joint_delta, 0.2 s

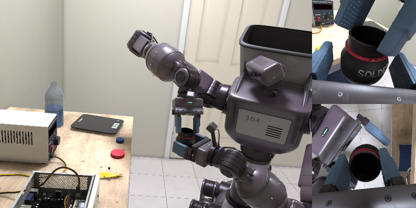R joints -16 124 53 133 -77 53 34, 525 -214 1116, 40 27 -88, 55 -84 -1, 49. L joints 65 9 -34 103 -89 50 -39, 522 -214 1066, -25 -97 0, -97 25 0, 94. Torso joints 156. Camera 1403 36 1516, -87 -37 -34, -42 90 10

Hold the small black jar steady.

R500500500500500501500495 L500500500501499500501462
